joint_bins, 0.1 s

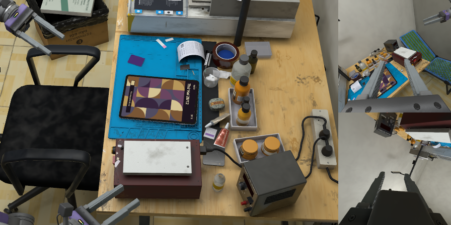R joints 8 2 126 93 51 69, 493 -65 295, 73 68 -8, -68 70 -23, 50. L joints 74 -8 120 83 102 72, 255 379 325, 85 -46 -25, -52 -83 -21, 49. Torso joints 258. Camera 560 -623 1455, 2 57 -82, 100 3 4

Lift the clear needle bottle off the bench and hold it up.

126 132 131 126 128 105 159 110 129 117 114 122 119 153 128
